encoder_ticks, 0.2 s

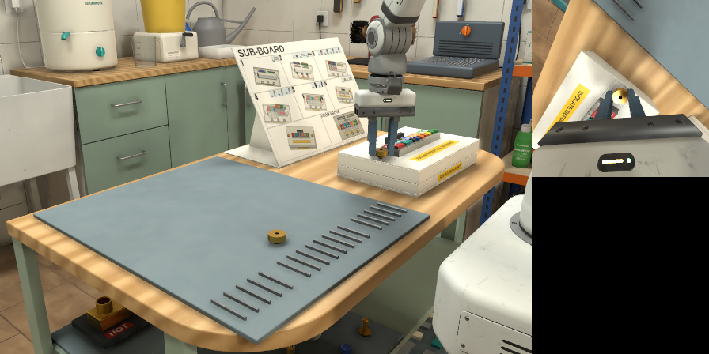R joints 30 29 118 0 34 -162, 458 -227 78, -1 0 -100, 73 68 -1, 26. Torso joints 507. Base. Camera -10 674 373, 62 -71 -34, -76 -65 -1
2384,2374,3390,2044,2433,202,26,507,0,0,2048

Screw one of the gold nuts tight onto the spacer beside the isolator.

2384,2378,3389,2045,2431,267,0,506,0,0,2048
